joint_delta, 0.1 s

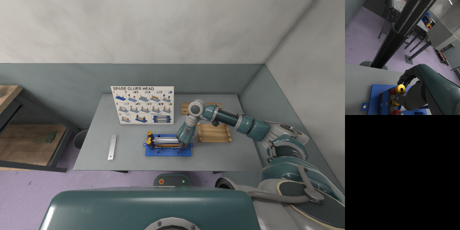R joints 43 43 -73 107 90 -85 -94, 316 -79 164, 1 0 -100, -88 48 0, 19, tips 16 30 124, 24 63 125, 6 64 124, -10 40 66, -21 39 59. Torso joints 891. Base. Head 0 60. Camera 121 -4 796, 50 0 -86, 0 -100 0

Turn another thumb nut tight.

R460541535529495583610483t502530487i497485494m500488494r500500498l501500498 B500500500
